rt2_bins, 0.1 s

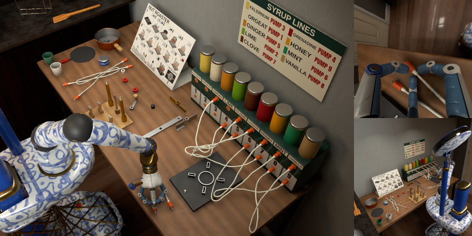R 295 -400 10, -26 -51 -82, 37 73 -57, 20, tips 0 -18 132, 15 9 132, -15 9 132. Base. Camera -15 -992 1324, 38 53 -76, 81 -59 0

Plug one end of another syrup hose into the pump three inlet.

0 128 128 128 128 128 128 220 128 128 128 128 128 128 128 128 128 128 128 128
